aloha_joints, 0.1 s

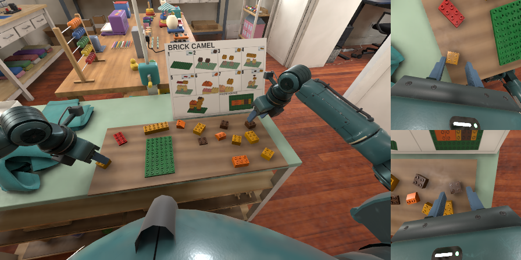R joints 41 51 -34 98 58 -86 14, 531 -323 791, 35 9 -93, 23 -97 0, 49. L joints 54 62 -61 119 67 -77 22, 441 235 787, 27 -16 -95, -52 -86 0, 47. Torso joints 277. Base. Camera 108 -14 1206, 68 -12 -72, -17 -99 0
[0.945, 1.082, -1.068, 2.081, 1.173, -1.351, 0.380, 0.43, 0.712, 0.896, -0.589, 1.716, 1.010, -1.500, 0.251, 0.44, 0.277, 0.000, 0.000, 0.000]

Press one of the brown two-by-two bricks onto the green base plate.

[0.944, 1.082, -1.068, 2.081, 1.172, -1.350, 0.380, 0.43, 0.717, 0.883, -0.600, 1.702, 0.991, -1.500, 0.256, 0.44, 0.277, 0.000, 0.000, 0.000]
